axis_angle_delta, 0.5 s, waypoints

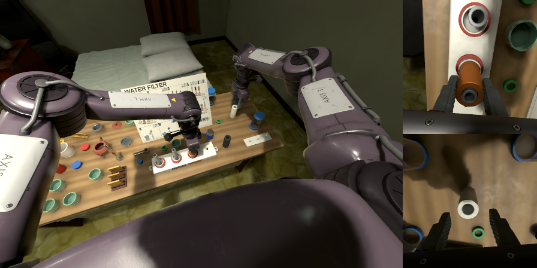R 619 -400 900, 0 0 -100, -100 -1 0, 53. L 432 -77 889, 0 0 -100, 100 0 0, 33. Base. Camera 124 -25 1484, 51 -17 -84, -31 -95 0

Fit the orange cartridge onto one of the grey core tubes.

right position: 0.0 0.0 0.0
left position: 0.0 0.0 -1.1; rotation: 0.38 0.23 -0.90 0.1; gripper: 2.7
base: 0.0 0.0 0.0
